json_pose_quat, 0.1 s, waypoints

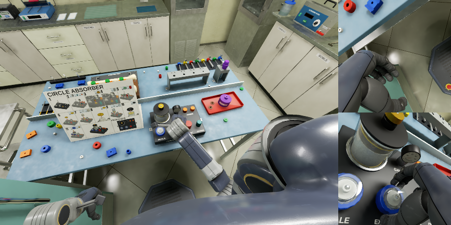R 410 -160 70, -1 0 -100, 90 -43 -1, 58, tips 15 10 124, 24 83 125, 6 84 126, -9 40 62, -22 39 57. L 157 252 93, -47 0 -88, -88 0 47, 40, tips 15 -19 124, 21 -75 125, 4 -74 126, -12 -75 122, -27 -77 109. Base. Head -18 56. Camera 97 -22 738, 53 -17 -83, -31 -95 0
{"right": {"position": [0.410, -0.160, 0.070], "rotation": [0.003, -0.845, -0.535, 0.004], "gripper": 0.058, "thumb": [0.015, 0.010, 0.124], "index": [0.024, 0.083, 0.125], "middle": [0.006, 0.084, 0.126], "ring": [-0.009, 0.040, 0.062], "little": [-0.022, 0.039, 0.057]}, "left": {"position": [0.157, 0.252, 0.093], "rotation": [0.170, 0.687, -0.685, -0.170], "gripper": 0.040, "thumb": [0.015, -0.019, 0.124], "index": [0.021, -0.075, 0.125], "middle": [0.004, -0.074, 0.126], "ring": [-0.012, -0.075, 0.122], "little": [-0.027, -0.077, 0.109]}, "base": [0.000, 0.000, 0.000], "head": [-0.319, 0.983]}

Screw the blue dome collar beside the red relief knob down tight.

{"right": {"position": [0.410, -0.161, 0.070], "rotation": [0.004, -0.779, -0.626, 0.001], "middle": [0.006, 0.083, 0.126], "ring": [-0.009, 0.040, 0.064], "little": [-0.021, 0.039, 0.057]}, "left": {"thumb": [0.015, -0.019, 0.125], "index": [0.021, -0.074, 0.126]}, "base": [-0.001, 0.000, 0.000], "head": [-0.318, 0.976]}
